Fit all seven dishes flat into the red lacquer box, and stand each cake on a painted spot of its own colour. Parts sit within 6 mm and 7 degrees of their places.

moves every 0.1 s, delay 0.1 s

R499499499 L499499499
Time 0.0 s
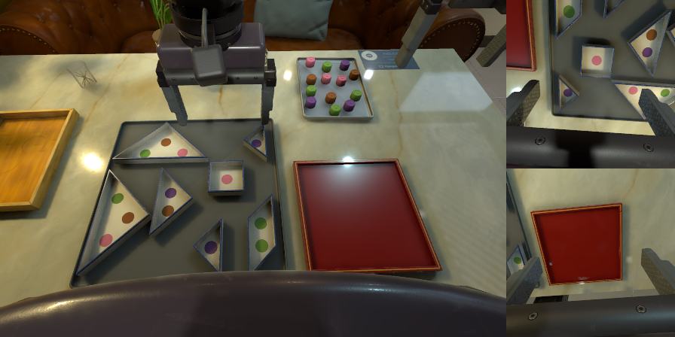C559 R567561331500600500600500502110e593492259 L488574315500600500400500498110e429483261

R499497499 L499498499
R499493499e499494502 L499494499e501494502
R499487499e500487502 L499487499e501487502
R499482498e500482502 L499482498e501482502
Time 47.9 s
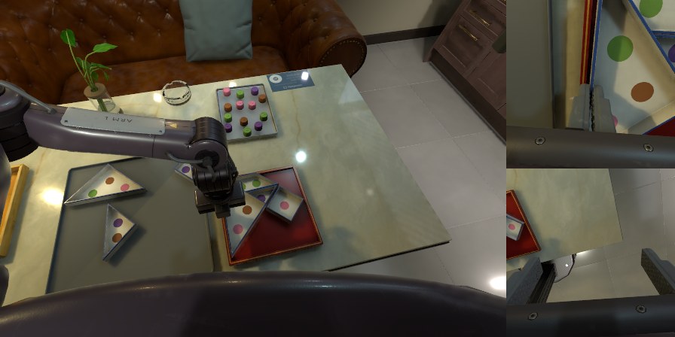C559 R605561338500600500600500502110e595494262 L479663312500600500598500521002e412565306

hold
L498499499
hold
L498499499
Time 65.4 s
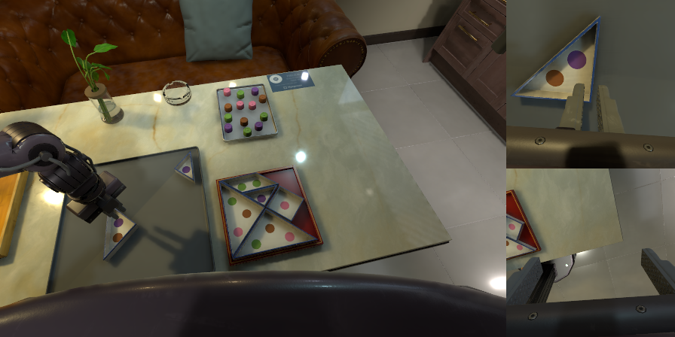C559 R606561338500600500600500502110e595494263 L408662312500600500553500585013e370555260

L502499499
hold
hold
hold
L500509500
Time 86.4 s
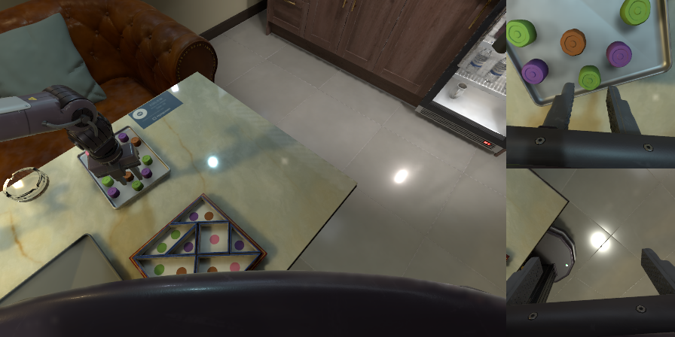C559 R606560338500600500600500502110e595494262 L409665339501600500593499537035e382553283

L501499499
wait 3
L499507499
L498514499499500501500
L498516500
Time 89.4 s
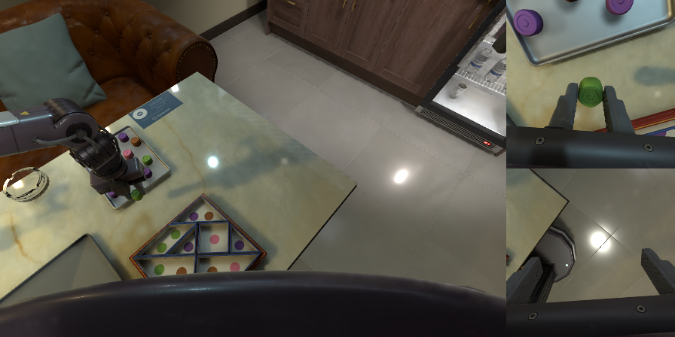C559 R606560338500600500600500502110e595494262 L418662324500600500593500536027e378553277

L528500451500502500500
L527501453500502500500
L523502458499502499500
L519503465
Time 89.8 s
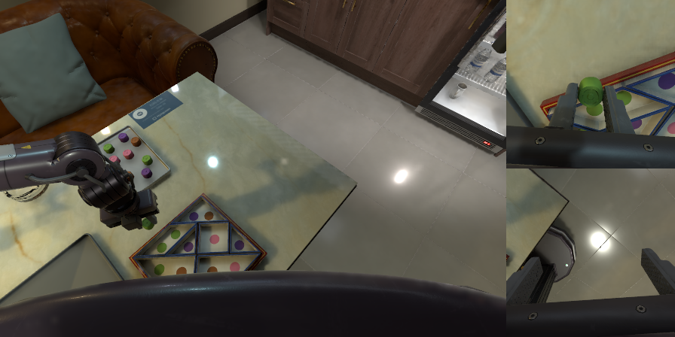C559 R606560338500600500600500502110e595494263 L430662303500600500594500533027e374555271

L515505474500501500500
L511505481
L506503490
hold
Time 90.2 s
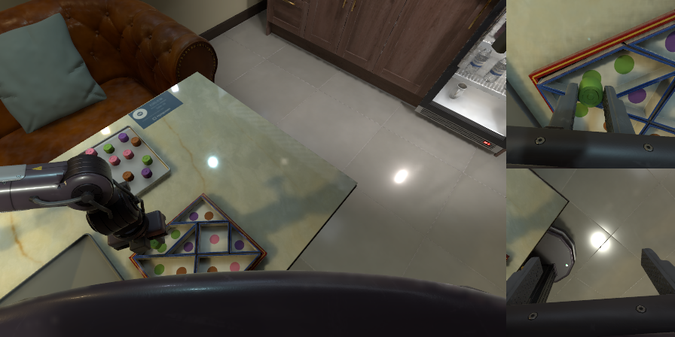C559 R606561338500600500600500502110e595494263 L436664292500600500595500532027e375558271

L500500499
hold
L499501499
L500506499
L500511499500499500500
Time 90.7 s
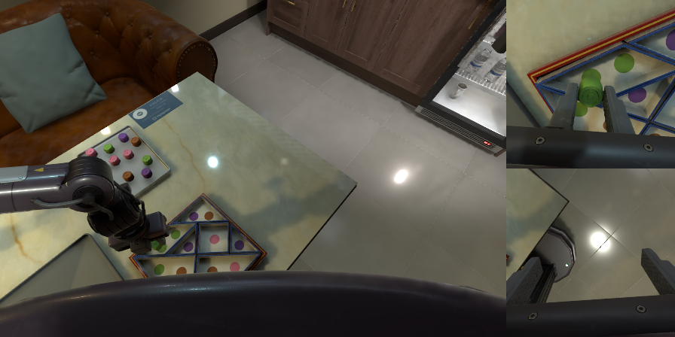C559 R606560338500600500600500502110e595494263 L436665292500600500595500532027e375558272

L500513499
L500512499
L499510499
L500507499500500500503e500508499
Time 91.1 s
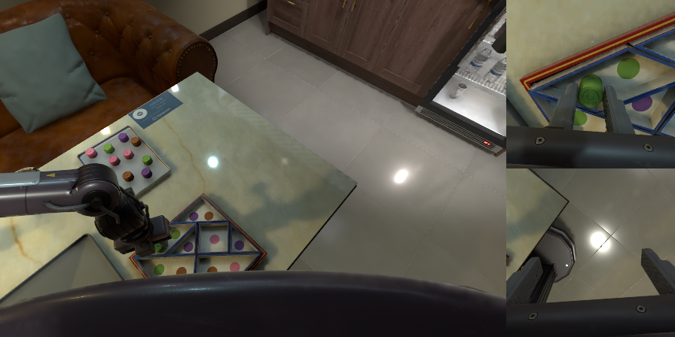C559 R606561338500600500600500502110e595494263 L436671292500600500595500532027e376560273

Le500506499
L500501499
hold
hold
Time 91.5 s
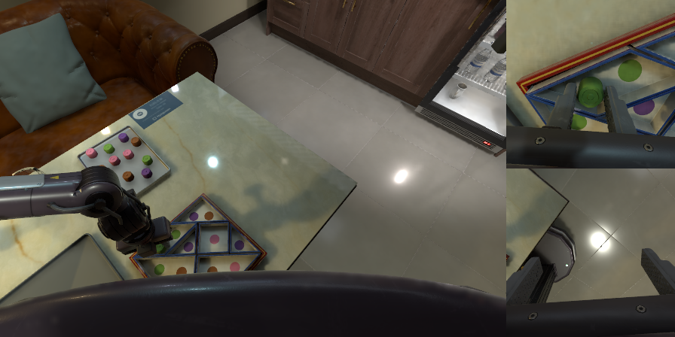C559 R606561338500600500600500502110e595494263 L436672292500600500595500533030e376563273

hold
hold
L499491499
L498483500
L491479507
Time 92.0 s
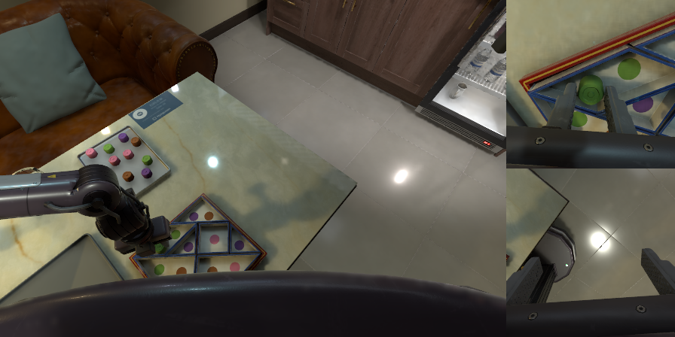C559 R606561338500600500600500502110e595494263 L436670292500600500595500532030e376562272

L482479516500500500505
L471485526500499500500
L462493534
L457497539500499500500
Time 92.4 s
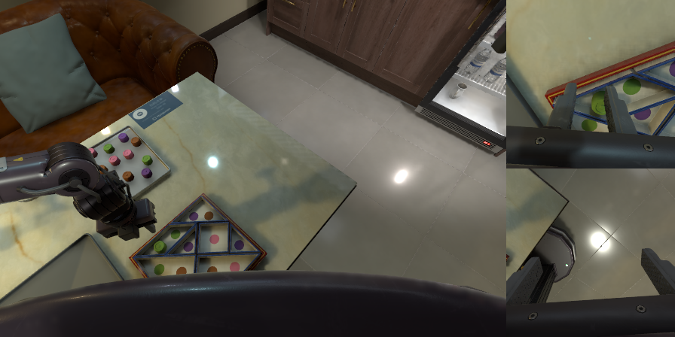C559 R606561338500600500600500502110e595494263 L426662302500600500594500533033e372558266

L456499540500499500500
L456500539500498500500
L458500538e504497511
L462500535501499500500e506496516
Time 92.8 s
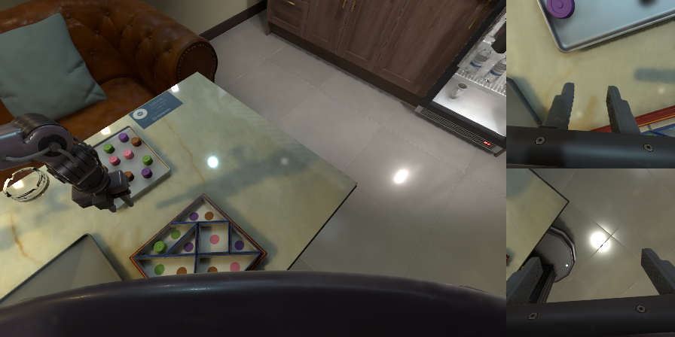C559 R606561338500600500600500502110e595494263 L407662319500600499594500535035e372557264

L467501530
L474503523500499501500
L482505516
L491503508
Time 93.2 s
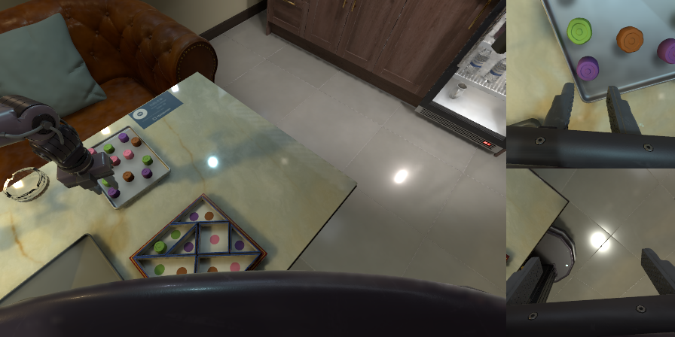C559 R606561338500600500600500502110e595494262 L393664332500600499593500536035e374556270

L497500501501500500500
hold
hold
hold
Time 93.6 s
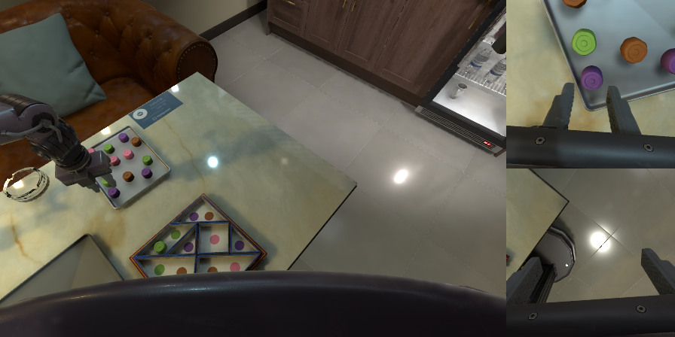C559 R606561338500600500600500502110e595494262 L392664333500600500593500536035e375556272

hold
L501507500
L501515500
L501517499
L500515499500500501495
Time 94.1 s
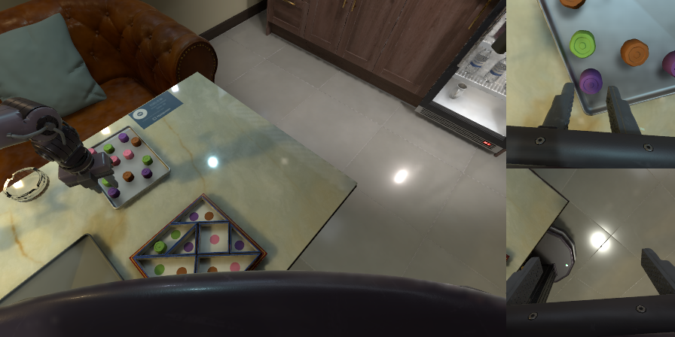C559 R606561338500600500600500502110e595494262 L392668333500600500593500536035e376557273

L500513499
L501509499
L501504498
L500500499
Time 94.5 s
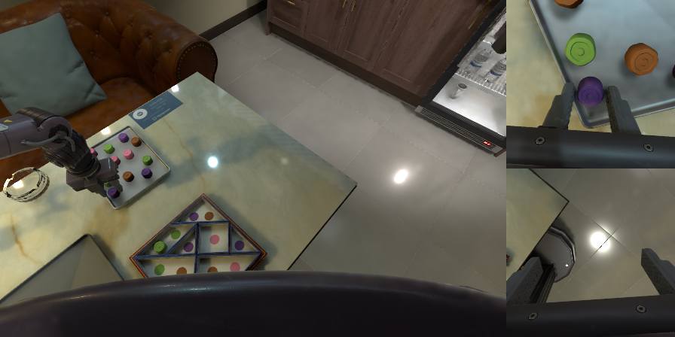C559 R606561338500600500600500502110e595494262 L392674333500600499593501536035e377560275

hold
hold
hold
hold
L500499499500500500497
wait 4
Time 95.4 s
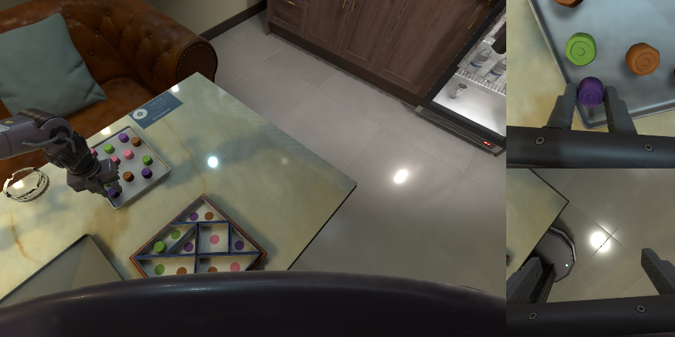C559 R606561338500600500600500502110e595494262 L392674333500600500593501536028e377560275

hold
hold
L500488499501500499500
L503477498
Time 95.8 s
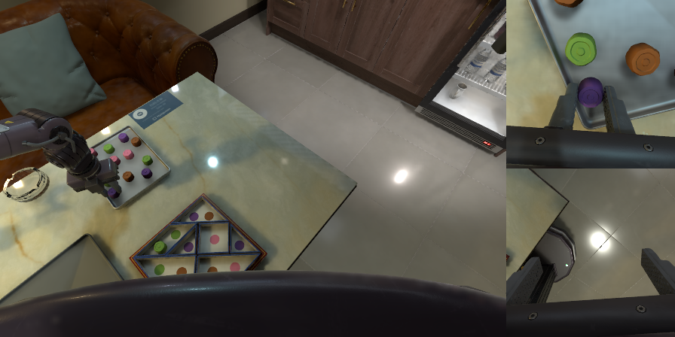C559 R606561338500600500600500502110e595494262 L392674333500600500593501536028e377560275

L515473494
L531476490
L546484486
L557492483e506498512
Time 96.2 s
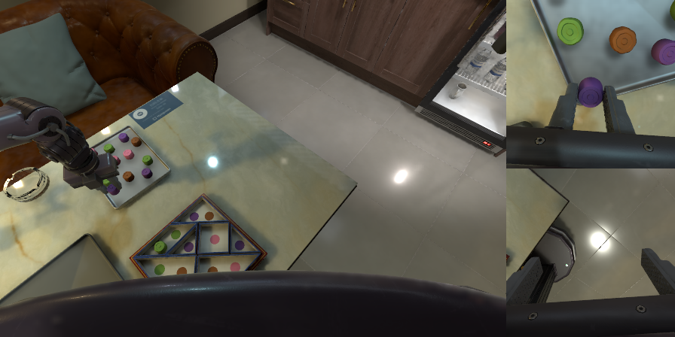C559 R606561338500600500600500502110e595494262 L399664331500600501593499536027e375557271

L561498481500499500500e511500520
L561499482
L561499482
L560500481
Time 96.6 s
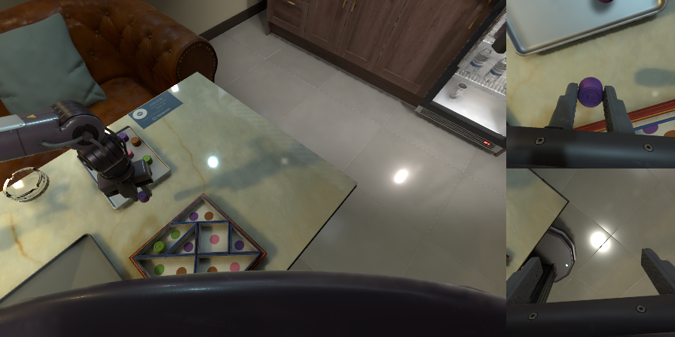C559 R606561338500600500600500502110e595494263 L425662324500600501593500537027e378557278

L554502483
L546503486500499500500
L536504488e523506523
L525505492
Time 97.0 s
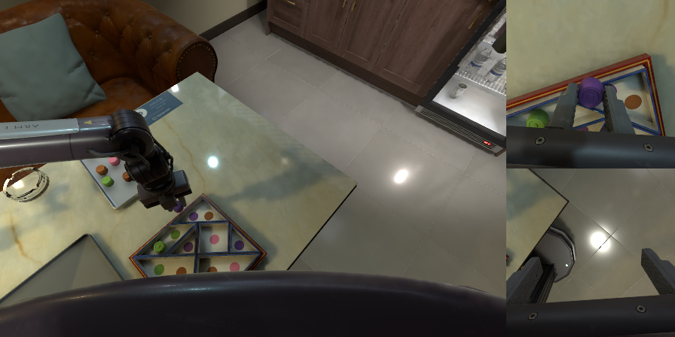C559 R606561338500600500600500502110e595494262 L449663317500600501593500538027e388561290

L512503496500500499500
hold
hold
hold
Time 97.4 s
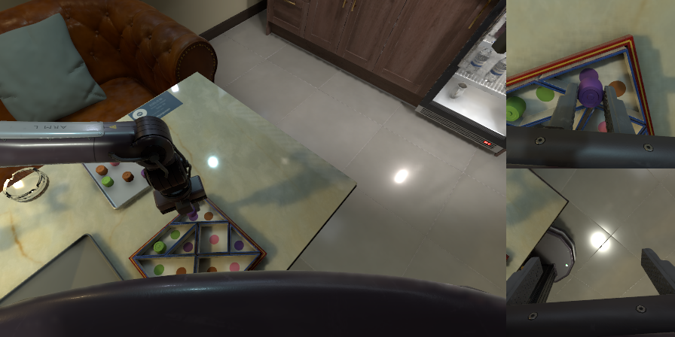C559 R605561338500600500600500502110e595494262 L455664315500600501592500538027e392562294

hold
hold
L499500499
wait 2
L499499499
hold
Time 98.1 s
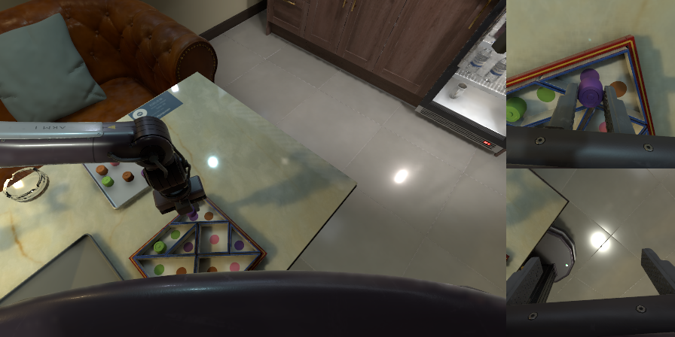C559 R606561338500600500600500502110e595494262 L455664315500600501593499538027e392562294

L499503499
L499509499499500500500
L499512498
L499513499
L499512499
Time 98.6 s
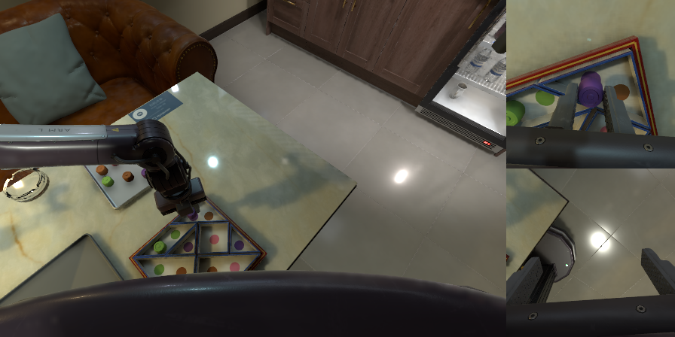C559 R606561338500600500600500502110e595494262 L455668314500600499593500538027e393564294

L499509498
L500505499500500500503
hold
hold
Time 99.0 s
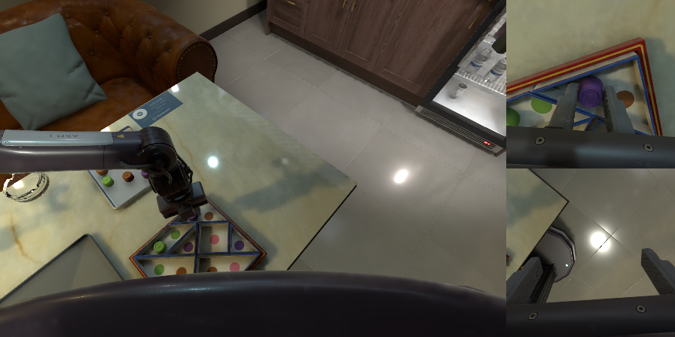C559 R606561338500600500600500502110e595494262 L455672314500600499593500538027e394566294

hold
hold
hold
hold
hold
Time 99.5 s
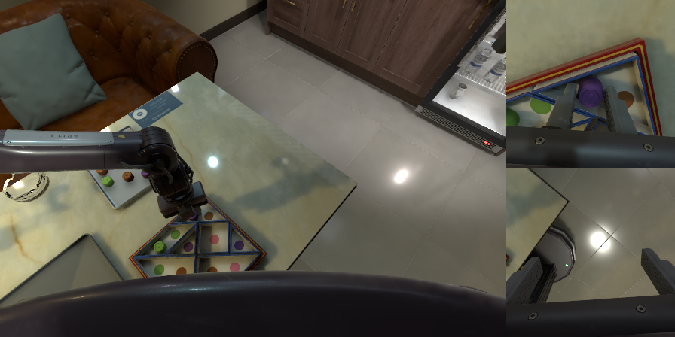C559 R606561338500600500600500502110e595494262 L455672314500600499593500538030e394566294

hold
L499491499
L497482500
L488478507
L475480514500500500505
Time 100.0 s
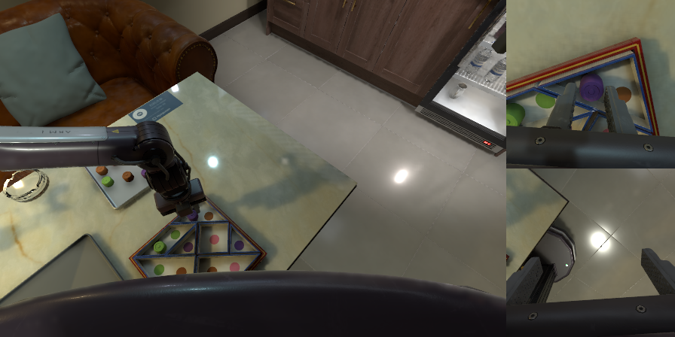C559 R606561338500600500600500502110e595494262 L454667315500600499593500538030e392564294

L461486522
L451493527e483488483
L446497530e487489486
L445499531
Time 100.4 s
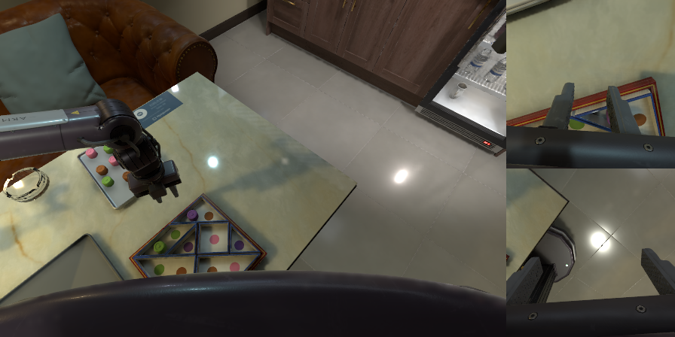C559 R606561338500600500600500502110e595494262 L436662326500600499593500538035e385559287

L446500531
L447500530
L451500527
L458501523
